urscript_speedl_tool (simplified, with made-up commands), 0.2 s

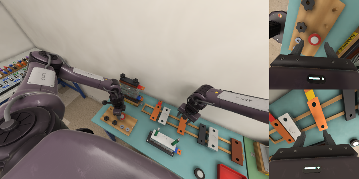R 320 648 278, 0 100 0, 66 0 -75, 57. L -106 694 340, 0 100 0, 15 0 99, 67. Base. Camera 780, 0 77 64, 100 0 0

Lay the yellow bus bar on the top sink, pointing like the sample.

right: speedl(in_tool([0.073, 0.046, 0.126, 0.02, 0.01, -0.69]), a=5)
right: rq_move(123)
left: speedl(in_tool([0.000, 0.000, 0.000, 0.00, 0.00, 0.00]), a=5)
left: rq_move(100)
set_base([0.000, 0.000, 0.00])
